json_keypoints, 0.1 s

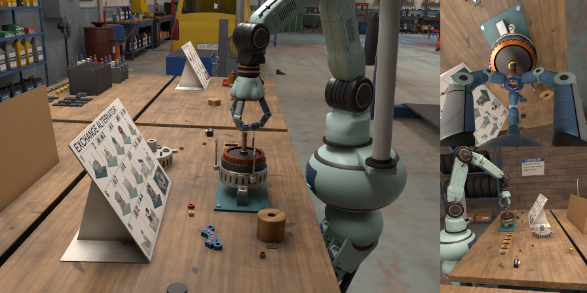R 332 273 198, 1 2 -100, -60 80 1, 29, tips 0 -23 132, 20 10 132, -19 11 132. Base. Camera 358 1418 536, 4 -95 -32, -100 -5 3
{"arm": {"points": [330.5, 270.1, 317.8, 346.2, 252.9, 197.5, 317.1, 292.1, 198.0], "thumb": [0.0, -22.8, 131.9], "index": [19.7, 10.4, 131.7], "middle": [-19.2, 11.1, 131.8]}, "base": [0.0, 0.0, 0.000]}

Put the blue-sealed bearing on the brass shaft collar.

{"arm": {"points": [330.3, 268.7, 303.1, 342.0, 258.4, 182.9, 321.6, 285.9, 183.4], "thumb": [0.0, -14.5, 127.3], "index": [8.2, 2.9, 124.6], "middle": [-6.8, 5.6, 124.8]}}
